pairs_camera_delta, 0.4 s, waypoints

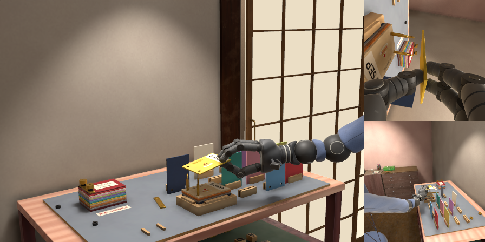R 137 124 1391, -99 9 -8, -7 -95 -30, 0, tips 0 -11 176, 15 9 177, -15 9 178. Base. Camera 552, -2 -98 -20

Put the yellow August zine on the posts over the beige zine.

position x=-2 y=+9 z=+0 rotation rx=-1.2 ry=+1.0 rz=+0.2 thumb thumb_x=+0 thumb_y=+21 thumb_z=-11 index index_x=+0 index_y=-17 index_z=-8 middle middle_x=+0 middle_y=-17 middle_z=-8 | base forward=+0 left=+0 turn_left=+0.0
